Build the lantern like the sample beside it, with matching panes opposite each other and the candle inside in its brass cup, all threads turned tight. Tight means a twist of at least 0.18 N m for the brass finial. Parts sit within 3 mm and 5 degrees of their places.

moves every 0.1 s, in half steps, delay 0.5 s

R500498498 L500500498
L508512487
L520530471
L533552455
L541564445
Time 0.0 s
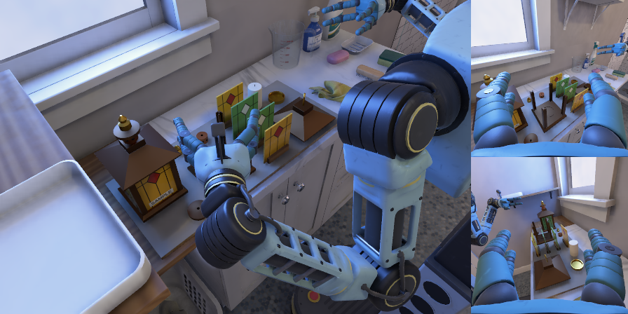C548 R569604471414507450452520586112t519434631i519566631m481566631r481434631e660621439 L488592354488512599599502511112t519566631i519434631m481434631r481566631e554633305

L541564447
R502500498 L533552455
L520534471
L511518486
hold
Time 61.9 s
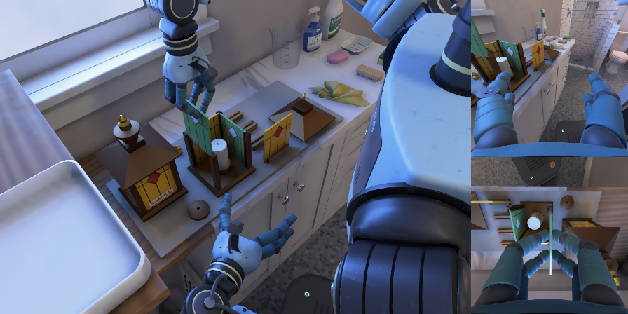C548 R473604383501600497426499433000t519495630i519509630m481508631r481494631e536543427 L504634335539524589591500460112t519566631i519434631m481434631r481566631e553633258

R502570500498500500500e491526502
R504574499e489528502
R504576499
R502576498
R502570500
R502558500
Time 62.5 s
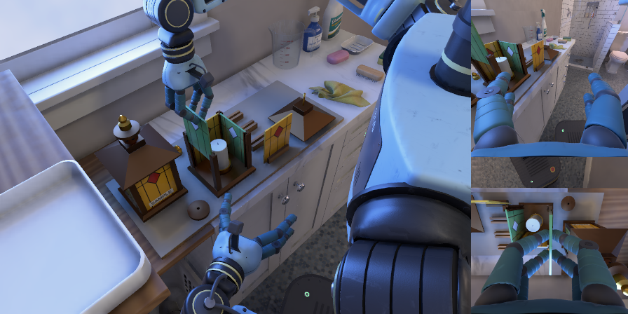C548 R472611385505600493426499433000t519495630i519509630m481508631r481494631e534546428 L504634335539524589591500460112t519566631i519434631m481434631r481566631e553633258

R502542498
R504528499
hold
hold
R502500500
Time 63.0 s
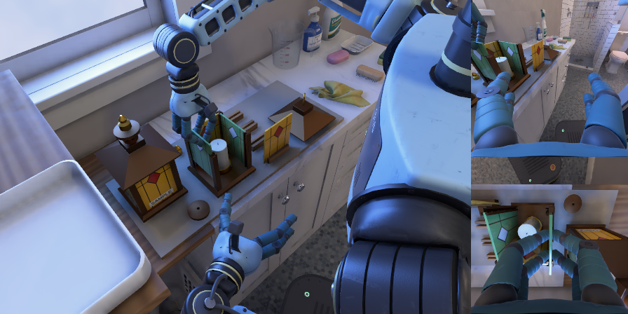C548 R472628385505600493426499433000t519495630i519509630m481508631r481494631e532553428 L504634335539524589591500460112t519566631i519434631m481434631r481566631e553633258

hold
hold
Rt500507497i500490496m500487494r500512494
Rt499500500i500499500m500499500r500499500
R502498500t500498500i500502500m500502500r500498500
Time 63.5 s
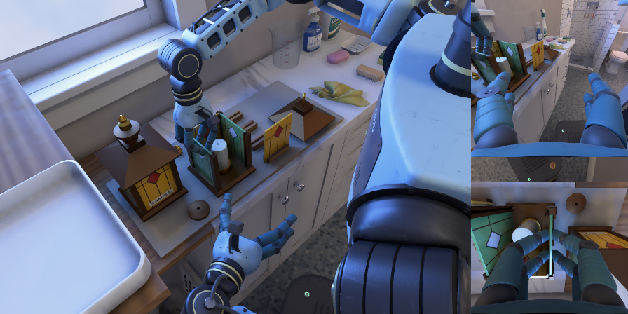C548 R472634385505600493426499433000t519494631i519509631m481509631r481494631e531556428 L504634335539524589591500460112t519566631i519434631m481434631r481566631e553633258

R502492500t500496500i500504500m500504500r500496500
R502466500t500489500i500510500m500510500r500489500
R504438501500498500500t500486500i500513500m500513499r500487500e510468500
R519432506500484500500t500490500i500507500m500508500r500490500
R538446513502468500500
R555468521502452500500
R566486527502442498500
R570496527502436498500
R572500528502436498500e549498534
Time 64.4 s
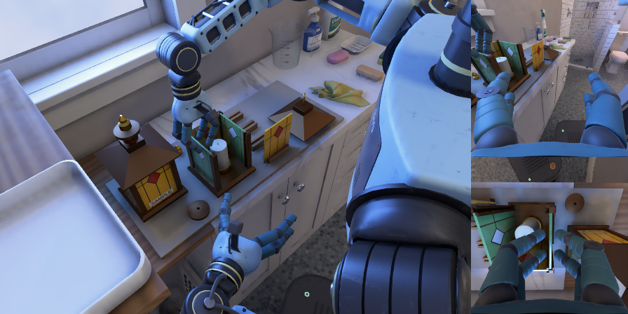C548 R472629385505600493426499433018t518484631i519518631m481518631r481484631e532554429 L504634335539524589591500460112t519566631i519434631m481434631r481566631e553633258

R572498528502436498500
R572498528502436498500
R574500528502434498500
R572500528502434498500
R572500528503436496500
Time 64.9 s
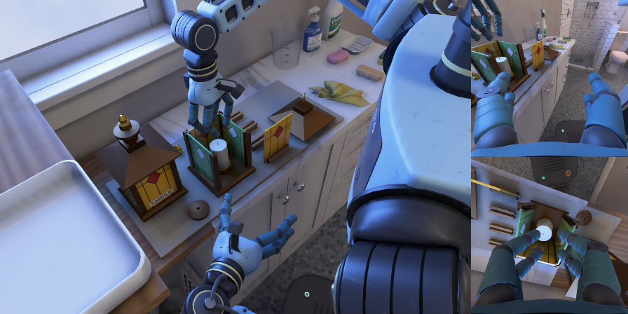C548 R483622390506600496453500412026t518479631i519521631m481521631r481479631e541551435 L504634335539524589591500460112t519566631i519434631m481434631r481566631e553633258

R572498528503436496500e561506524
R572500528502436498500e569508523
R572500526502436498500
R571500525502438498500
R565502524502442498500
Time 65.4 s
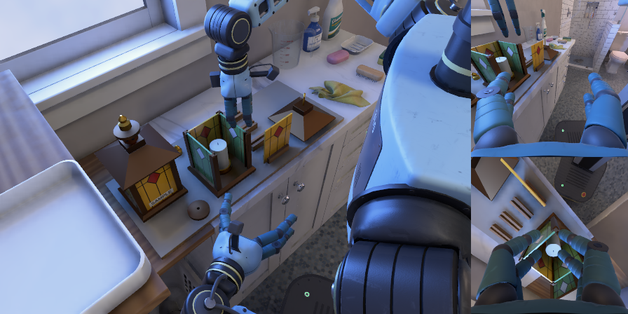C548 R499622396507600501501501400026t518479631i519521631m481521631r481479631e554552443 L504634335539524589591500460112t519566631i519434631m481434631r481566631e553633258

R549518519502456498500
R532534512502470498500
R518530503
R508516500
hold
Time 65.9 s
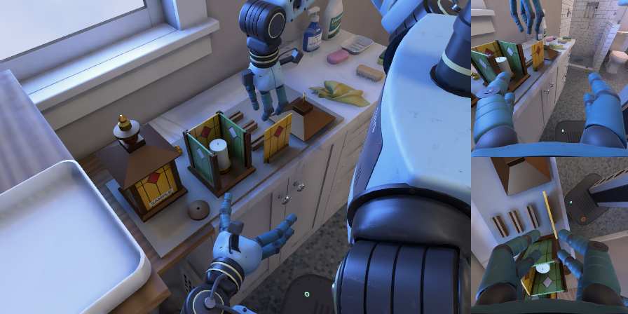C548 R516622403505600506552502414026t518479631i519521631m481521631r481479631e573556448 L504634335539524589591500459112t519566631i519434631m481434631r481566631e553633258

R502500498500500500500
hold
hold
R500516498t500504500i500495500m500495500r500505500
R499532496
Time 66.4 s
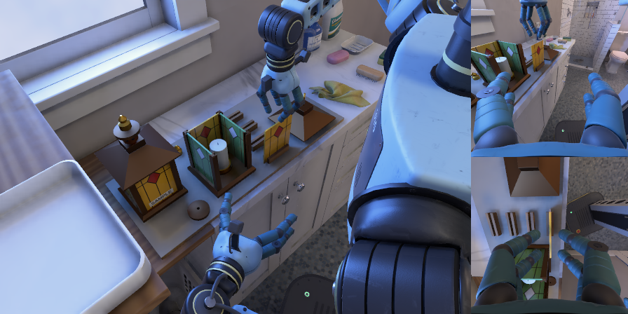C548 R521627406505600508566503425026t518479631i519521631m481521631r481479631e577559449 L504634335539524589591500460112t519566631i519434631m481434631r481566631e553633258

R499542496t500504500i500495500m500494500r500505500
R501542496t500504500i500495500m500494500r500505500
R502538498t500504500i500495500m500495500r500505500e492504500
R502532498t500504500i500495500m500494500r500505500
R502520498t500504500i500495500m500494500r500505500
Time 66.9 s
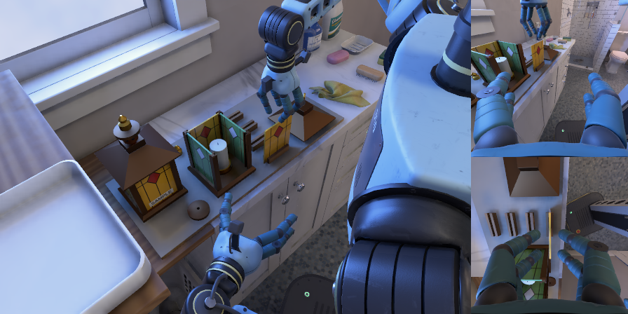C548 R521628406505600508566503425022t518481631i519519631m481519631r481481631e576560449 L504634335539524589591500460112t519566631i519434631m481434631r481566631e553633258

R502510498t500504500i500495500m500494500r500505500
Rt500504500i500495500m500494500r500505500
Rt500504500i500495500m500499500r500501500
Rt500501500i500499499m500498499r500502499
Rt500505497i500491495m500489494r500511495
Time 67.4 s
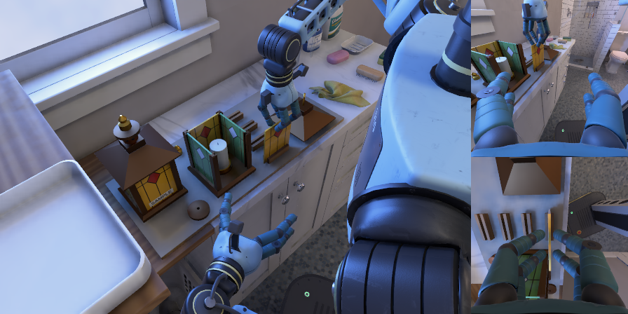C548 R521636405505600508566503425010t518487631i519513631m481512631r481488631e574561449 L504634335539524589591500460112t519566631i519434631m481434631r481566631e553633258

Rt500511494i500482490m500480489r500520490
Rt500515492i500477487m500475485r500524486
Rt500514493m500476486
R500494498r500523487
R501474496i500479488
R501448496
R503418496
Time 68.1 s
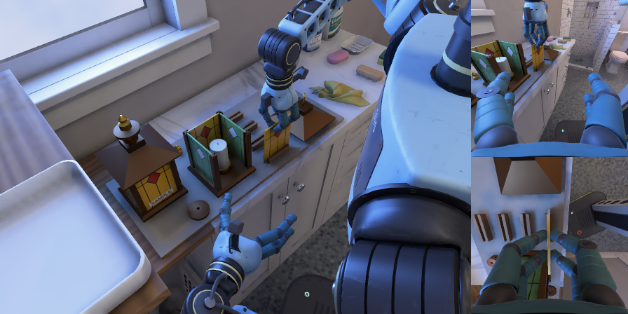C548 R521638406505600508566503425000t518492630i519507630m481507631r481492631e574561449 L504634335539524589591500460112t519566631i519434631m481434631r481566631e553633258

R503398496
R501384496
R497378495e507460493
R485378485e484446487
R466386473
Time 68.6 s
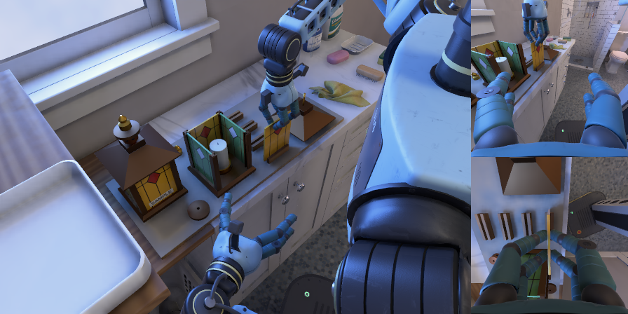C548 R521634405505600508566503425000t518492630i519506630m481507631r481492631e575560449 L504634335539524589591500460112t519566631i519434631m481434631r481566631e553633258

R441408454498500500500
R422430440496500501500
R407452432493500503500
R402468429493500503500e399460451
R407484430493500503500e406468448
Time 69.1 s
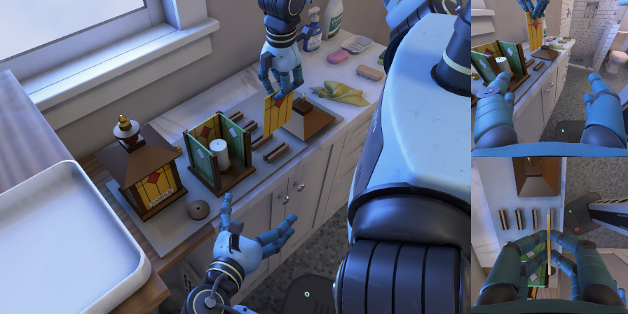C548 R520609405504600508566503425000t518492630i519506630m481507631r481492631e577553448 L504634335539524589591500460112t519566631i519434631m481434631r481566631e553633258

R418496438495500503500
R445518457495500503500
R472534478
R491532492
hold
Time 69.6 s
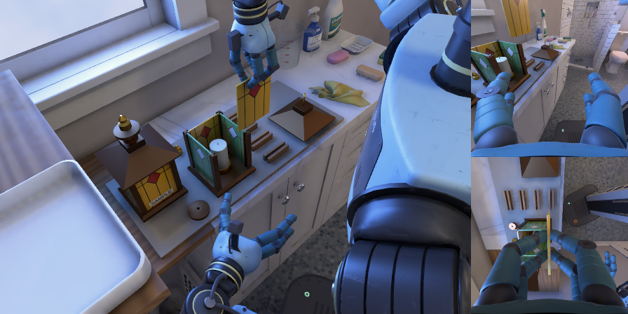C548 R503595393504600505566501425000t518492630i519506630m481507631r481492631e558541441 L504634335539524589591500460112t519566631i519434631m481434631r481566631e553633258

hold
R502500498
hold
hold
R502502500500500502500
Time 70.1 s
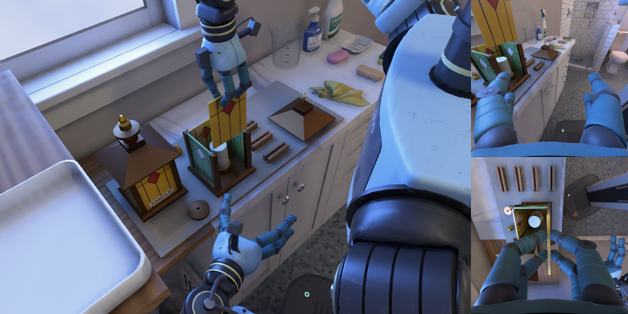C548 R492598384504600502566499425000t518492630i519506630m481507631r481492631e546541434 L504634335539524589591500460112t519566631i519434631m481434631r481566631e553633258

R502506500
R502510500498500502500
R502510498
R504508499500500502500
hold
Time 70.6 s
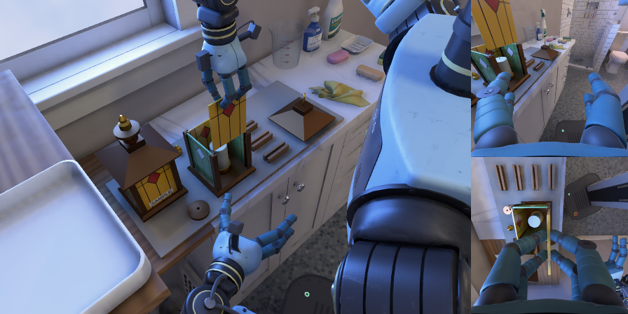C548 R492599384503600502566500425000t518492630i519506630m481507631r481492631e546541434 L504634335539524589591500460112t519566631i519434631m481434631r481566631e553633258

R506504501
hold
R504506501
R502506500
R502510500
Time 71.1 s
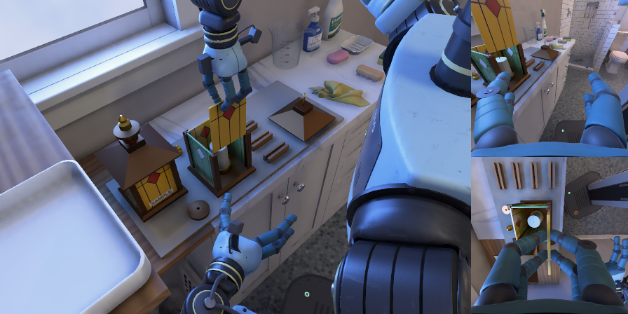C548 R492601384502600501566500425000t518492630i519506630m481507631r481492631e547542435 L504634335539524589591500460112t519566631i519434631m481434631r481566631e553633258

R502508498
R502506498
hold
hold
hold
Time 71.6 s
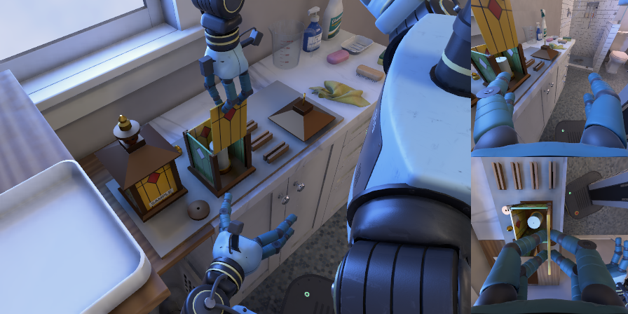C548 R492603385501600501566500425000t518492630i519506630m481507631r481492631e547543436 L504634335539524589591500460112t519566631i519434631m481434631r481566631e553633258

R495510495503500496500
R490524490505500493500e469500480
R492544490507500493500e467504480
R495558493e476514489
R500570498502500498500e482524499
R502576498e484528501
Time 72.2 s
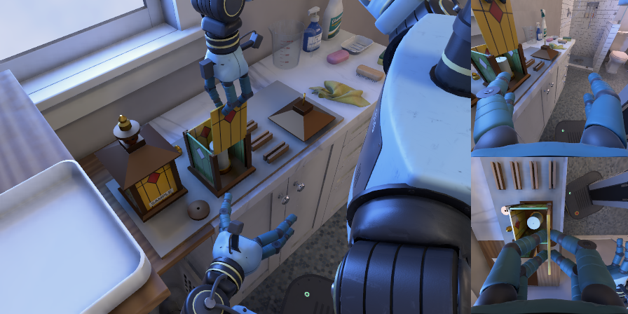C548 R492604385502600501566500425000t518492630i519506630m481507631r481492631e547543436 L504634335539524589591500460112t519566631i519434631m481434631r481566631e553633258

R502578500e484530501
R502576500e484530499
R502568498
R502558498
R502542498
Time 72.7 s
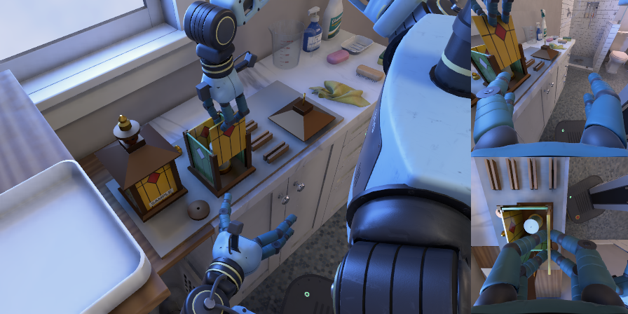C548 R490616384506600505566500425000t518492630i519506630m481507631r481492631e541545433 L504634335539524589591500460112t519566631i519434631m481434631r481566631e553633258

R500526498
R502514498
hold
hold
hold
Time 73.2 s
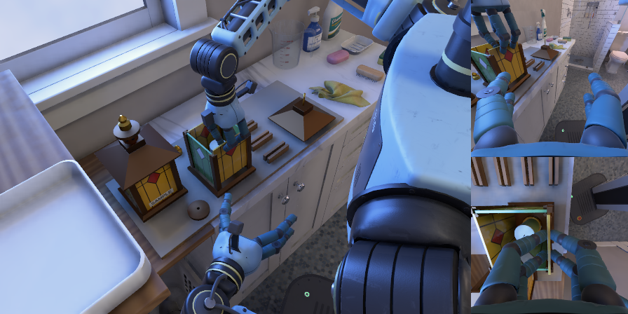C548 R490632384506600505566500425000t518492630i519506630m481507631r481492631e537553433 L504634335539524589591500460112t519566631i519434631m481434631r481566631e553633258

R500500500
Rt500509496i500484492m500482491r500518491
Rt500503498i500494497m500494497r500506497
Rt500499500i500501500m500501500r500499500
R502498498t500497500i500503500m500503500r500497500
R502492498t500495500i500505500m500505500r500495500
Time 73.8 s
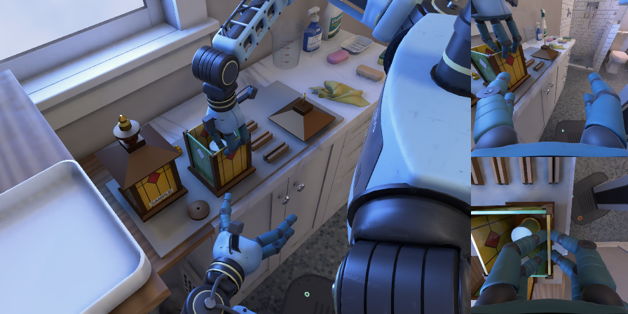C548 R491634384506600505566500425000t518492630i519506630m481507631r481492631e537553433 L504634335539524589591500460112t519566631i519434631m481434631r481566631e553633258

R502462498t500482501i500519500m500520500r500482500
R502430500500502500500t500477501i500525500m500525500r500476500
R497414506496514497500m500520500r500481500e518466501
R493420513493528493500t500491500i500511500e516470501
R486448522490544488500
R482478529489554484500
R478496532489562484500i500501500
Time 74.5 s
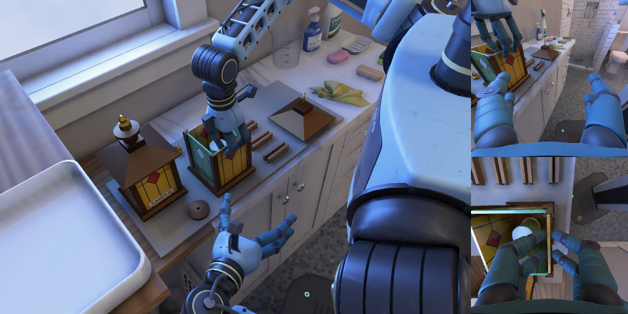C548 R490630384506600505566500425023t518479631i519518631m481519632r481481631e538551433 L504634335539524589591500460112t519566631i519434631m481434631r481566631e553633258

R477502534489564484500
R480504533489564484500e503514507
R482504533487564483500e503514507
R482504533487564483500e503514507
R480504533487564483500e503516507
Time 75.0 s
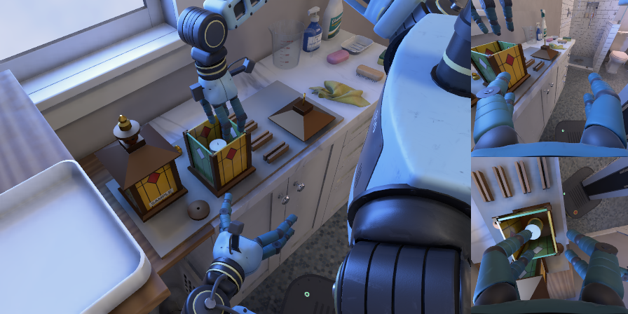C548 R488618387512599498546492412051t518466631i519533631m481534631r481467631e541548434 L504634335539524589591500460112t519566631i519434631m481434631r481566631e553633258

R480504533489564484500
R480504533489564484500
R482506533487564483500
R482504533487564483500
R482504533487564483500e510516510
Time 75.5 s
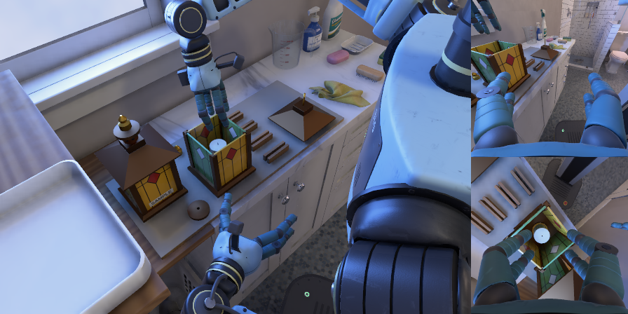C548 R483619394520596480497480402051t518466631i519534631m481534631r481466631e541552436 L504634335539524589591500460112t519566631i519434631m481434631r481566631e553633258

R482504533489564484500e511508508
R482504533489564484500
R482504531489564484500
R482504531487564483500
R482504531486566485500
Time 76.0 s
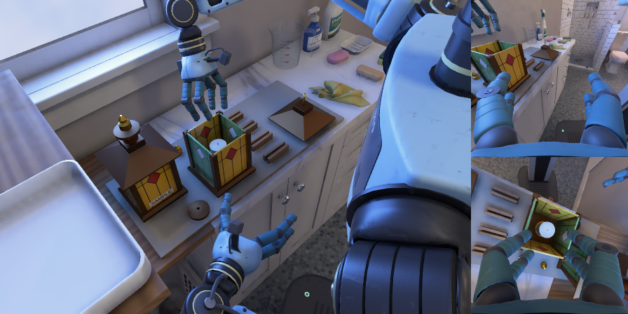C548 R478620401518590461448475418052t518466631i519534631m481534631r481466631e543556438 L504634335539524589591500460112t519566631i519434631m481434631r481566631e553633258

R482504531486564485500
R482504531489564484500
R482502531489564484500
R482504531489564484500
R482508529486564485500
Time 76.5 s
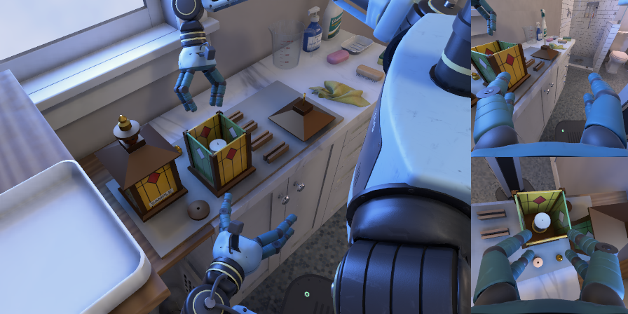C548 R474621408506584446413478456052t518466631i519534631m481534631r481466631e545559440 L504634335539524589591500460112t519566631i519434631m481434631r481566631e553633258

R485516528488560486500
R488538522490548488500e515530509
R491560515494536491500
R494578509497522495500
R497586504498512498500
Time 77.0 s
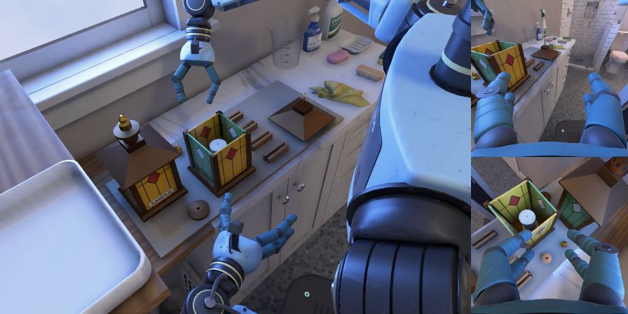C548 R468622416486579440401490510052t518466631i519534631m481534631r481466631e551562444 L504634335539524589591500460112t519566631i519434631m481434631r481566631e553633258

R500588500
R500586498
R502578498
R502566498
R502542498
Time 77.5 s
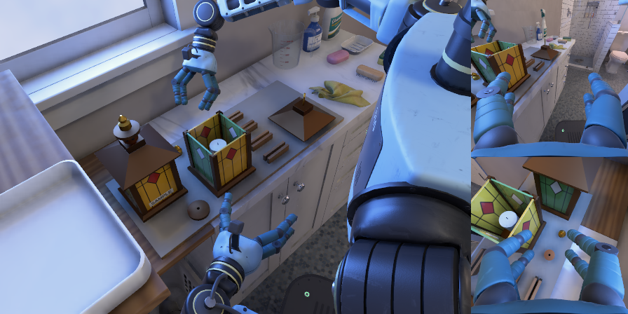C548 R465631421474577441408499539052t518466631i519534631m481534631r481466631e553568445 L504634335539524589591500460112t519566631i519434631m481434631r481566631e553633258

hold
hold
hold
R503518496t500505500i500495500m500495500r500505500
R503538494i500493499m500493499r500507499
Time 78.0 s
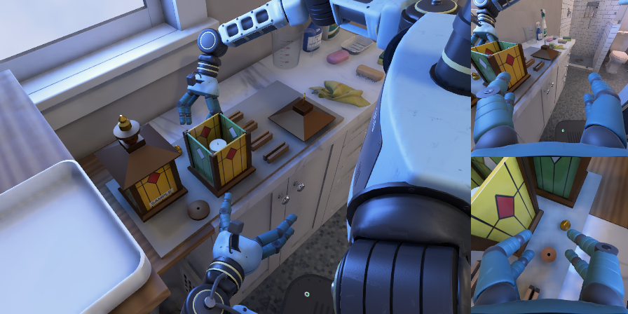C548 R465650421473576441409500541052t518466631i519534631m481534631r481466631e549577442 L504634335539524589591500460112t519566631i519434631m481434631r481566631e553633258

R503546494500500498500i500496500m500496500r500504500
R502540498t500506499i500492499m500491499r500509499
R502526498t500501500i500500501m500500501r500500501
Rt500499500m500501500r500499500
hold
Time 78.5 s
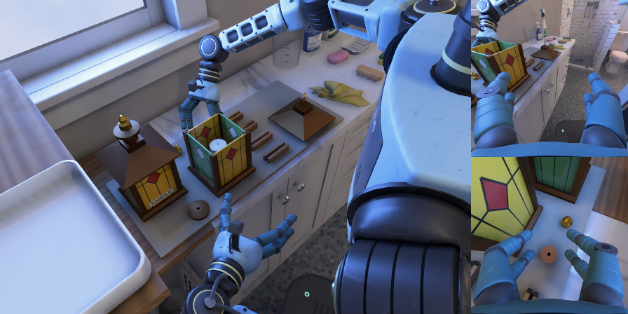C548 R465654421473576441409499541047t518468631i519532631m481532631r481468631e549579442 L504634335539524589591500460112t519566631i519434631m481434631r481566631e553633258

Rr500498500
R500498498i500501500
Rt500506500i500493500m500494500r500506500
R500500498t500512500i500488500m500488500r500512500
Rt500509500i500491500m500492500r500508500
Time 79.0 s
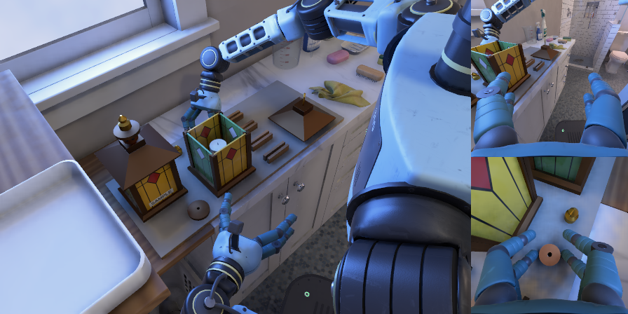C548 R465661421474577441409500541041t518471631i519528631m481528631r481472631e547584440 L504634335539524589591500460112t519566631i519434631m481434631r481566631e553633258

Rt500503499i500494498m500494498r500506498
Rt500503498i500492496m500490496r500510496
Rt500506497i500487494m500484494r500516494
hold
Ri500493498
R502494498i500498500
R502472498
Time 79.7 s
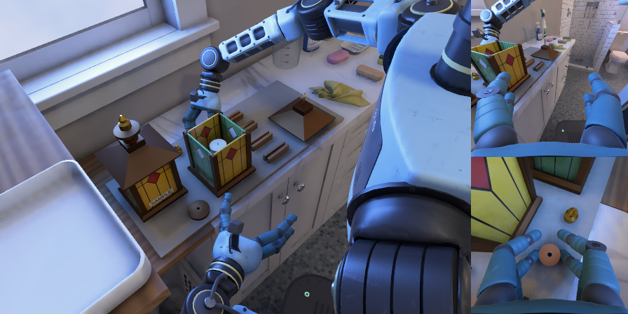C548 R465661421474577442409500541021t518481630i519518631m481522631r481478631e547584440 L504634335539524589591500460112t519566631i519434631m481434631r481566631e553633258

R508448501500502500500
R533436518500506500500
R562438538500510500500
R589448557500516500500
R602456566500518500500
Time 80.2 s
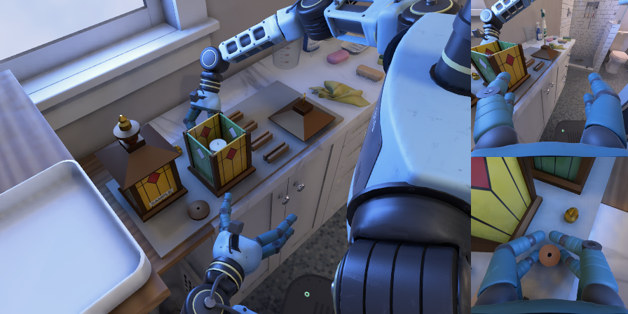C548 R465661421474577441409500541004t518487628i519507626m481521630r481478631e547583440 L504634335539524589591500460112t519566631i519434631m481434631r481566631e553633258

R610462565500518500500e617470526
R613464562498518500500
R617466550498518500500
R621466539498518500500
R625466526500520500500
